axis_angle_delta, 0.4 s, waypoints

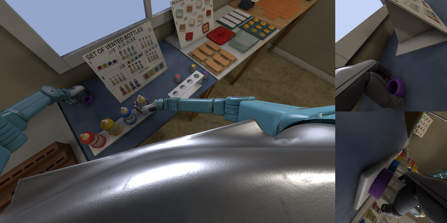R 458 64 63, 82 50 -27, -52 86 0, 24, tips 15 22 124, 21 68 125, 4 54 125. L 587 381 21, 0 0 -100, -94 33 0, 50, tips 15 -10 125, 21 -75 126, 5 -75 126. Base. Camera 96 -15 645, 41 -10 -91, -25 -97 0

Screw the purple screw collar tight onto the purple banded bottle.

right position: 0.0 0.0 0.0; gripper: 0.0; thumb: 0.3 3.5 -1.2; index: -0.1 -2.0 -0.7; middle: 0.1 -1.1 -0.6
left position: 0.0 -0.1 0.3; gripper: 3.2; thumb: 0.1 -2.2 -0.3; index: -0.1 1.3 -0.2; middle: 0.0 0.9 -0.2
base: 0.0 0.0 0.0
